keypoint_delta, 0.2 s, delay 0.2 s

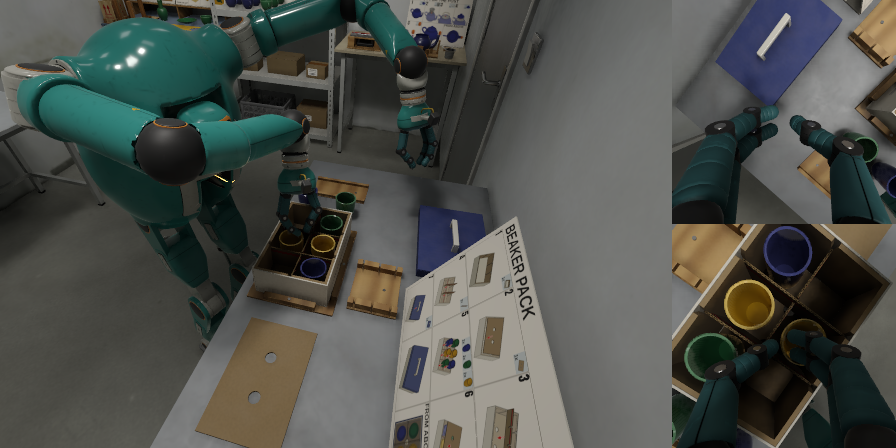R -65 553 595, 7 92 -38, -91 -10 -41, 10, tips 0 -14 145, 12 12 146, -12 14 147. L 227 461 763, 21 95 -23, -90 9 -42, 12, tips 0 15 146, 12 -14 146, -12 -14 147. Base. Camera 645, 2 67 74, 100 -3 0

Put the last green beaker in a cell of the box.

R513466569519503520520502502t500499500i500502501m500500500 L500500500495500498503500502t500500500i500500500m500501500
